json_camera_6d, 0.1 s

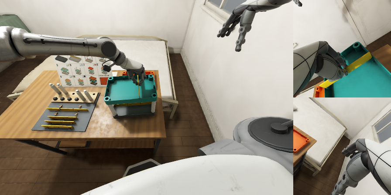R 322 -226 411, 0 62 79, 1 -79 62, 104, tips 9 -10 133, 25 112 135, 6 113 135, -11 113 131. L -47 -82 579, 8 61 79, -99 11 1, 0, tips 17 -44 134, 25 -59 136, 6 -59 134, -11 -38 69. Base. Head -17 52. Camera 627, 0 -62 -79
{"right": {"position": [0.322, -0.226, 0.411], "rotation": [-1.000, -0.004, 0.005, 0.006, -0.787, 0.617], "gripper": 0.104, "thumb": [0.009, -0.010, 0.133], "index": [0.025, 0.112, 0.135], "middle": [0.006, 0.113, 0.135], "ring": [-0.011, 0.113, 0.131]}, "left": {"position": [-0.047, -0.082, 0.579], "rotation": [0.076, 0.786, -0.613, -0.994, 0.107, 0.014], "gripper": 0.000, "thumb": [0.017, -0.044, 0.134], "index": [0.025, -0.059, 0.136], "middle": [0.006, -0.059, 0.134], "ring": [-0.011, -0.038, 0.069]}, "base": [0.000, 0.000, 0.000], "head": [-0.301, 0.901]}

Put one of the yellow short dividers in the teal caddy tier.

{"right": {"position": [0.323, -0.226, 0.411], "rotation": [-1.000, -0.004, 0.006, 0.007, -0.788, 0.616], "gripper": 0.104, "thumb": [0.009, -0.010, 0.133], "index": [0.025, 0.112, 0.135], "middle": [0.007, 0.113, 0.135], "ring": [-0.011, 0.113, 0.131]}, "left": {"position": [-0.046, -0.081, 0.581], "rotation": [0.076, 0.786, -0.613, -0.994, 0.106, 0.013], "gripper": 0.000, "thumb": [0.019, -0.065, 0.126], "index": [0.023, -0.048, 0.131], "middle": [0.006, -0.052, 0.131], "ring": [-0.011, -0.038, 0.069]}, "base": [0.000, 0.000, 0.000], "head": [-0.301, 0.901]}
